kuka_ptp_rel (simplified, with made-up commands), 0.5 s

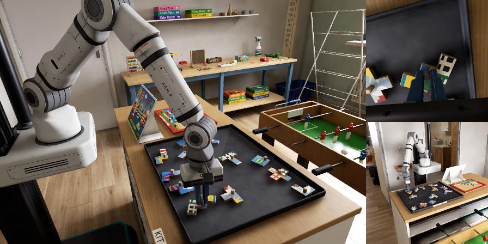R joints 46 48 100 0 32 53, 446 -395 43, 0 0 -100, -99 15 0, 10. Torso joints 552. Base. Camera 235 -860 536, 30 85 -42, 93 -36 -5

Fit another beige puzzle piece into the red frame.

PTP_REL {A1 -5.70, A2 -4.72, A3 2.32, A4 -0.07, A5 2.40, A6 -11.23}
GRIP(0.2)
